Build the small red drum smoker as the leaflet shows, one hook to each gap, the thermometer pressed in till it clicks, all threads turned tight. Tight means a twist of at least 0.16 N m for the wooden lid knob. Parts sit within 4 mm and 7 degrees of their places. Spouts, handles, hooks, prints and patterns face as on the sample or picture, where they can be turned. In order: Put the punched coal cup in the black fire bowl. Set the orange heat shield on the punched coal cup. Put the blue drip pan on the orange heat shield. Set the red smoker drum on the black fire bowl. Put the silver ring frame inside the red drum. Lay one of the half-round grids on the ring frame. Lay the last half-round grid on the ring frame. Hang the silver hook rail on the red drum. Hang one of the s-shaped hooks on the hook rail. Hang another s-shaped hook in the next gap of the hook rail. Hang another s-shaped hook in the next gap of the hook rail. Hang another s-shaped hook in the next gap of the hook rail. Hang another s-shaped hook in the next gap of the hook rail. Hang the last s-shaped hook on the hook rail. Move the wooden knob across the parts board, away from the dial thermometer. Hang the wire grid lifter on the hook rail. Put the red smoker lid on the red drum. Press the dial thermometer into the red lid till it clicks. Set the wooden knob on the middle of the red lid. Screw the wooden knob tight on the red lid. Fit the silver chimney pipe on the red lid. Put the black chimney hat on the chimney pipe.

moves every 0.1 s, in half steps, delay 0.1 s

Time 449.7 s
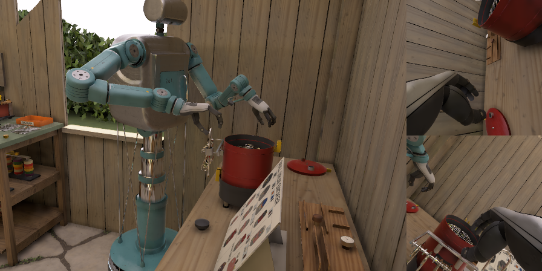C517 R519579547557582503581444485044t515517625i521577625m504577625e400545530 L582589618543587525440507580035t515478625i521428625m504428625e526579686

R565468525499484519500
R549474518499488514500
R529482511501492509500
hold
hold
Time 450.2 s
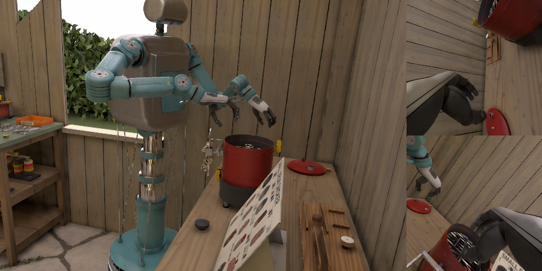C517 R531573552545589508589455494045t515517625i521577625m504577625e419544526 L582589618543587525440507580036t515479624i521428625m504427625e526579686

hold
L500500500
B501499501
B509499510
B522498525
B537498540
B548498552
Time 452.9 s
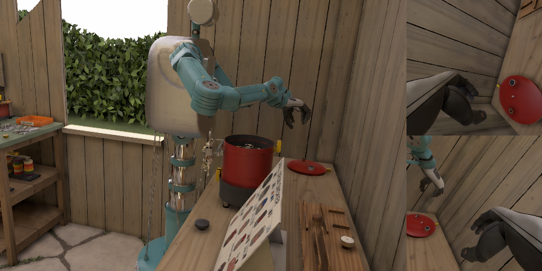C517 R605577572537590523585458530045t515517625i521577625m504577625e511545506 L630592649528589536414507550037t515479625i521428625m504427625e553579694

R523574567486476512500 L537568526477480510500
R519576570486476512500 L535570527477480510500
R515574570486476512500 L532572525477480510500e498502502
R513574571487478510500 L530574525479480509500e508494509
R512574573487478510500 L530574525479482509500e509492507
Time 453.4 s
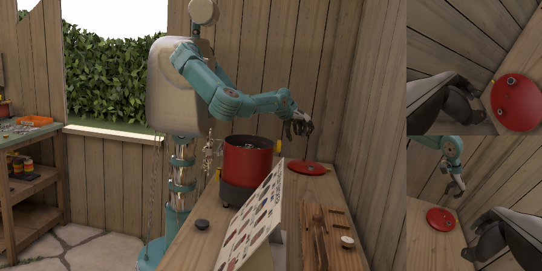C517 R610596589522596518580472553045t515517625i521577625m504577625e527551518 L639610655514597522405506532037t515479625i521428625m504427625e554578697

R510574575487478510500 L528574524479482509500
R510574573487478510500 L528574522479482509500
R508574574487480510500 L526570520481482509500
R508574574487480510500 L521558519485486507500
R508574576487480510500 L514542512488490504500
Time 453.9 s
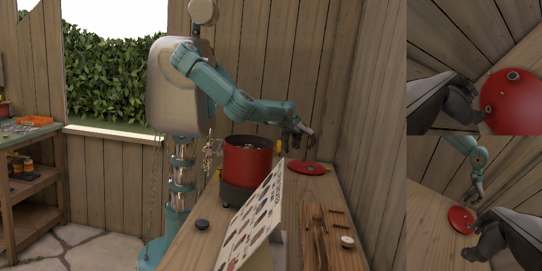C517 R612614606511599511571485569045t515517625i521577625m504577625e541556536 L646628661503600507401502516037t515479625i521428625m504427625e557575695

R508570572489480508500 L507520507494494501500
R504562564489482508500
R504548548491486506500 L500500500
R503532534494492503500
R503518516498496500500
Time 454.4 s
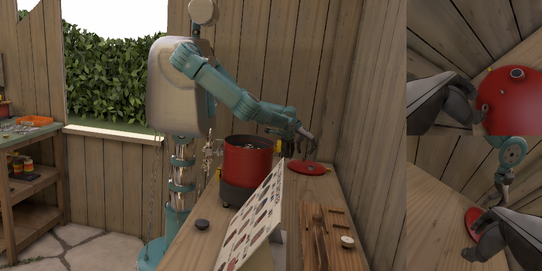C517 R613632624501600502558498581045t515517625i521577625m504577625e549560561 L648635663500600500400500510037t515479625i521428625m504427625e558574693

hold
hold
hold
hold
hold
hold
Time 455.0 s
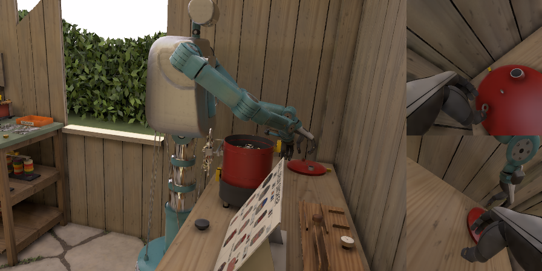C517 R613635627500600500556500583045t515517625i521577625m504577625e550561565 L648635663500600500400500510037t515479625i521428625m504427625e558574693

R506500485 L500516500
R513498469 L498532498
R516498459 L498536498
R516498459 L500532498
R514500461 L502528500
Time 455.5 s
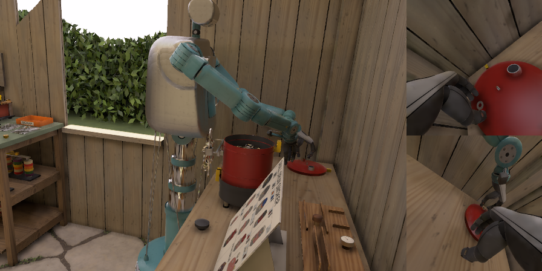C517 R616635621500600500556500583045t515517625i521577625m504577625e549561563 L648641662500600500400500510037t515479625i521428625m504427625e558574691

R511500470 L500524500
R507500483 L500516500
hold
hold
Lt500496500i500502500m500503500
Lt500494500i500504500m500505500
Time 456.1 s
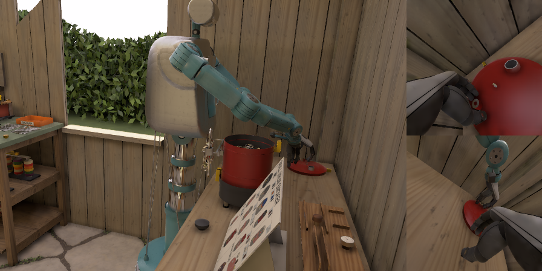C517 R618635615500600500556500583045t515517625i521577625m504577625e549561561 L648645662500600500400500510037t515480625i521428625m504427625e560572689

hold
Lt500494500i500504500m500505500
Lt500494499i500504500m500505500
Li500504500m500505500
L500502502500500500500t500494500i500504500m500505500
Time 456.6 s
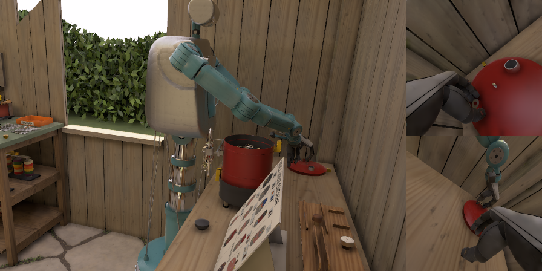C517 R618635616500600500556500583045t515517625i521577625m504577625e549561561 L648645662500600500400500510025t515474624i521433625m504435625e560572689

Li500504500m500505500
Li500504500m500505500
Lt500494500i500504500m500505500
Lt500494500i500504501m501500500
Lt500498499i500504500
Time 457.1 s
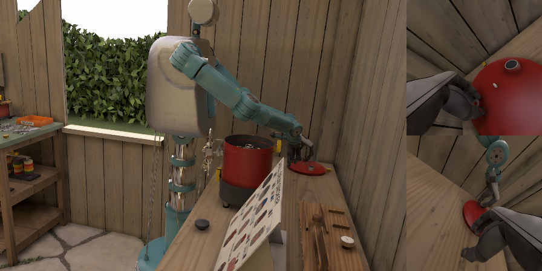C517 R618635616500600500556500583045t515517625i521577625m504577625e549561561 L648645662500600500400500510015t515469625i521439625m504440626e560572689

Li500505500
Lt500496499i500502499m500502499
Lt501489497i499506498m500504498
Lt502482495i499509497m500506498
Lt502478492i499512495m500507497
Lt502479493
Li499512495m500507497
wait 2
L485502492
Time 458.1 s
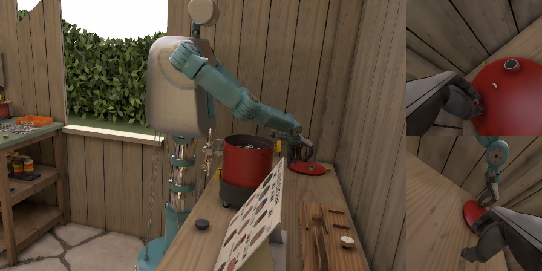C517 R618635616500600500556500583045t515517625i521577625m504577625e549561561 L648645662500600500400500510010t515466624i521442625m504440625e560572689

L467502485
L451502475
L444502468
L440502465
L438502466
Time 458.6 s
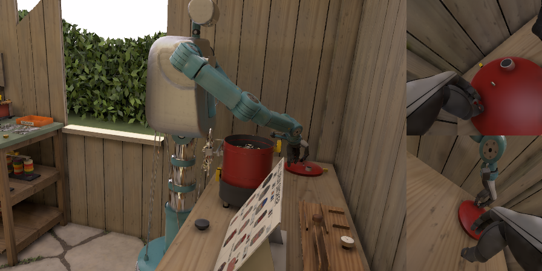C517 R618635616500600500556500583045t515517625i521577625m504577625e549561561 L640645658500600500400500509010t516466624i521442625m504440625e552579692

L438500466t500482494i499513495m501508497e458526513
L437500464e467518520
L444500469e472516517
L451500471e478512514
L460500476e486506514
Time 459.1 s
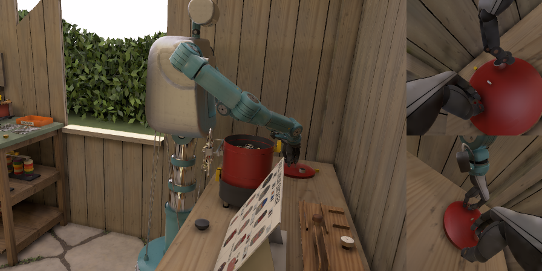C517 R618635616500600500556500583045t515517625i521577625m504577625e549561561 L624645650500600500400500509009t517465624i521442625m504440625e541586695

L469500483t498483494
L483500493
hold
hold
hold
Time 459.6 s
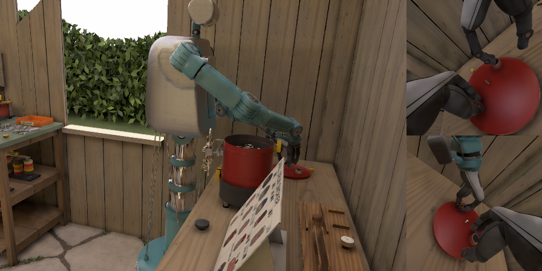C517 R618635616500600500556500583045t515517625i521577625m504577625e549561561 L617645646500600500400500509008t517465624i521443625m504440626e538587697

hold
R494500511500498502500 L482500501500498500500t497483493i500511496
R489500522 L460500502500494500500e477508518
R485500531500498500500 L446500505500492500500e467512524
R485500531500496500500 L444500507500490500500t496483494i499509497m501509496e462514518
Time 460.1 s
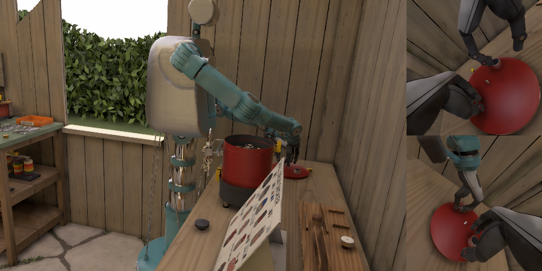C517 R617635618499600500555500583045t515517625i521577625m504577625e549561562 L613645646500600500400500507008t517464624i522444625m504439626e536588698

R486500527 L444500505500490502500
R489498522500498500500 L444500505500492502500
R494500513 L450500504500492500500
L460500504500494500500
L478500502
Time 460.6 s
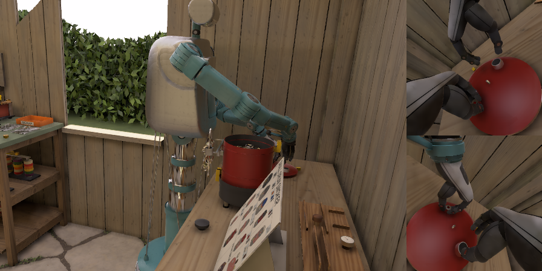C517 R614635624500600500554500584045t515517625i521577625m504577625e549561563 L599645648500600500400500499008t516464624i522444625m504439626e525592702

hold
L498500500
hold
hold
hold
R495502497500492500500 Lt498491498i499504499m500505498
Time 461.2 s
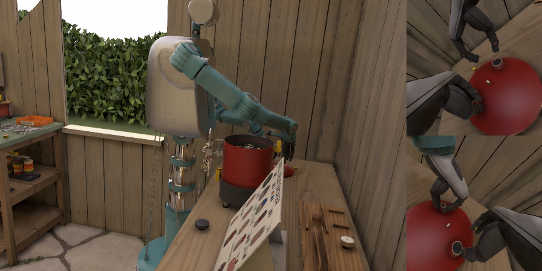C517 R614635624500600500554500584045t515517625i521577625m504577625e549561563 L596645648500600500400500498008t516464624i522445625m504439626e523592703

R489506494500482500500 L500498500t501500500i500499500m500501500
R484512490500474500500 Lt500501500m500499500
R482516489500470500500 Lt500501500i500498500m500498500
R486518490500476498500 Lt500501500i500498500m500498500
R491522493500484498500 L502498500500498500500t500502500i500497500m500497500
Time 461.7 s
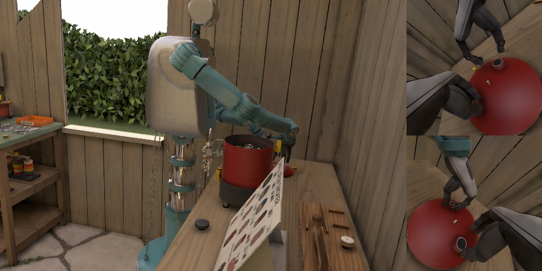C517 R611637622500600500539500592045t515517625i521577625m504577625e549562564 L596645648500600500400500498012t516467625i522443625m504437626e523592703

R495524497500492500500 L500498502500490500500t499507499i500491500m500494499
R498524500 L500498502500482500500t499505499i500492500m500496499e505500491
R500524502 L500500502500476500500i499494500m500499499e513496494
R502522500 L501500504500478500500t500501500
R500514500 L501502504500486500500
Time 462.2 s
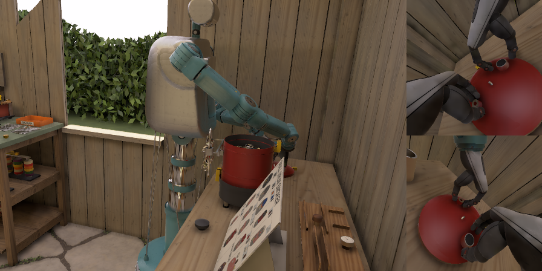C517 R610643621500600500532500595045t515517625i521577625m504577625e548564569 L596644648500600500401500489024t515472624i522435625m504432625e524592701

Rt501504500i500498500m500497500 Lt500497500i500502500m500502500
Rt501510500i500492500m500492500 L500502500t500495500i500507500m500508500
R502502500t500513500i500489500m500488500 Li500510500m500510500
Rt500512500i500489500m500488500 L500502500t500496500i500504500m500505500
Rt500505500i500496500m500495500 Lt500496500m501500500
